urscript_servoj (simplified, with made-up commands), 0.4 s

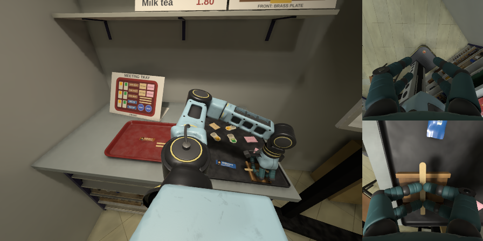R joints 91 89 100 114 94 80 66, -240 -419 809, 0 0 -100, 1 -100 0, 0, tips 19 -8 109, 19 9 109, -19 9 109, -19 -8 109. L joints 27 116 13 133 -44 101 0, 264 289 1070, 0 0 -100, 71 -70 0, 40, tips 19 28 131, 19 -28 131, -19 -28 131, -19 28 131. Torso joints 600. Base. Head -83 37. Camera 60 -87 1315, 10 -79 -60, -99 -12 0
right: servoj([1.5908, 1.5539, 1.7373, 1.9845, 1.6473, 1.4000, 1.1602])
right: rq_move(254)
right: set_thumb([0.019, -0.008, 0.109])
right: set_index([0.019, 0.009, 0.109])
right: set_middle([-0.019, 0.009, 0.109])
right: set_ring([-0.019, -0.008, 0.109])
left: servoj([0.4663, 2.0320, 0.2260, 2.3198, -0.7674, 1.7545, -0.0083])
left: rq_move(165)
left: set_thumb([0.019, 0.028, 0.131])
left: set_index([0.019, -0.028, 0.131])
left: set_middle([-0.019, -0.028, 0.131])
left: set_ring([-0.019, 0.028, 0.131])
set_torso([0.600])
set_base([0.000, 0.000, 0.0000])
set_head([-1.4503, 0.6431])

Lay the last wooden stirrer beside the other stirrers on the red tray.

right: servoj([1.5713, 1.5479, 1.7149, 1.9931, 1.6307, 1.4401, 1.1604])
right: set_thumb([0.019, -0.007, 0.107])
right: set_index([0.019, 0.005, 0.107])
right: set_middle([-0.019, 0.005, 0.107])
right: set_ring([-0.019, -0.005, 0.107])
left: rq_move(164)
left: set_middle([-0.019, -0.028, 0.132])
set_base([0.000, 0.000, 0.0002])
